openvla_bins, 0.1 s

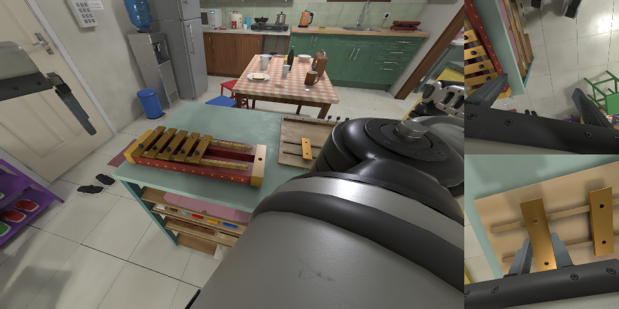R 551 7 537, -4 80 60, -96 -19 19, 32. L -287 -15 237, 0 71 70, -63 54 -55, 110. Base. Head -51 44. Camera 430, 0 -71 -70

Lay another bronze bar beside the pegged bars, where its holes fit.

112 122 129 128 127 127 38 128 128 128 128 128 128 255 128 128 128 128 128
